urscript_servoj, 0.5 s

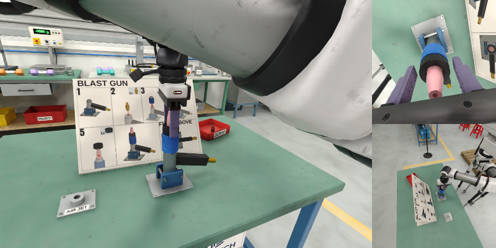R joints -71 109 88 125 73 80 -131, 628 46 180, 1 -1 -100, 98 -20 1, 58. Torso joints 652. Base. Camera 218 242 373, 80 -47 -37, -49 -87 6
servoj([-1.2448, 1.9004, 1.5348, 2.1788, 1.2778, 1.3999, -2.2811])
rq_move(120)
set_torso([0.652])
set_base([0.000, 0.000, 0.0000])

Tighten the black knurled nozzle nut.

servoj([-1.2469, 1.9582, 1.5612, 2.1761, 1.2392, 1.3481, -2.7920])
